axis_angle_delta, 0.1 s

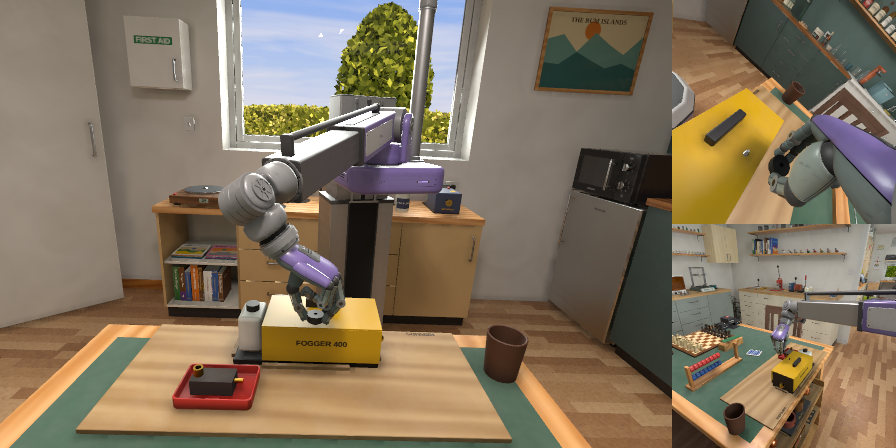R 646 -371 437, 1 -1 -100, 25 97 0, 21, tips 15 28 122, 24 64 123, 5 65 123, -8 28 65, -17 31 56. Base. Camera 1175 -511 758, -92 29 -28, 29 96 5

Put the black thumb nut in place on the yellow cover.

position: -2.6 0.8 2.3; rotation: -0.01 0.03 1.00 22.0; gripper: 0.6; thumb: 0.1 2.0 -0.7; index: -0.1 -0.9 -0.2; middle: 0.0 -1.1 -0.4; ring: 0.0 0.1 -0.2; little: 0.0 0.0 0.1
base: 0.0 0.0 0.0
